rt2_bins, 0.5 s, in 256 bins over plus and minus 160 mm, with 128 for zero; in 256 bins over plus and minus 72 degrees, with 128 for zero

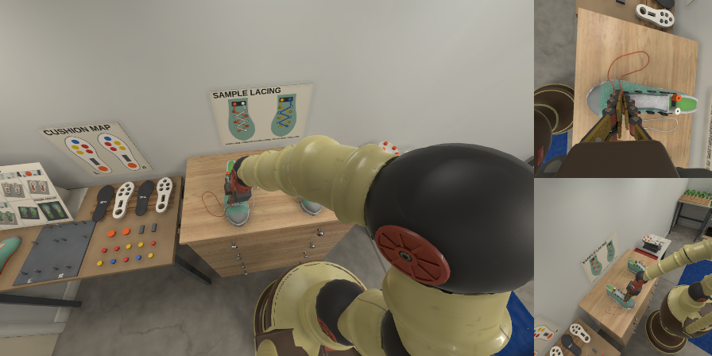R 438 256 1058, 27 25 -93, 95 10 30, 2. Camera 43 189 1733, 57 -9 -82, -16 -99 1

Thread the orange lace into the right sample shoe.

0 128 124 127 128 128 128 255
